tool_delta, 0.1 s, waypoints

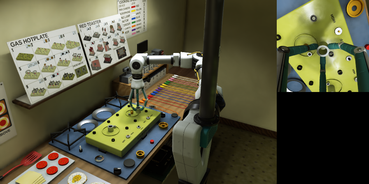R -10 781 1357, 1 100 -1, 5 -1 -100, 27, tips 0 -20 199, 17 10 199, -17 10 200. Base. Camera 914, 0 44 90, 100 1 0

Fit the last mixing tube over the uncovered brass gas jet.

R462455507501499501485t500509497i490495497m511493496 B500500500
